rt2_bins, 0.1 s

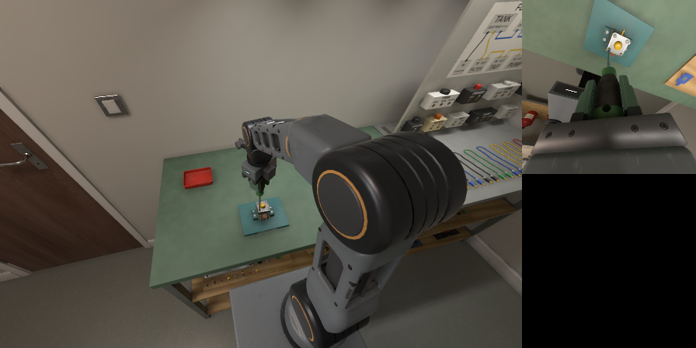R 410 44 236, -1 0 -100, 55 -83 0, 31. Base. Head -15 47. Camera 17 146 714, 66 -18 -73, -26 -97 0

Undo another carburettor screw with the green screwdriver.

0 128 128 128 128 128 83 192 128 128 128 128 128
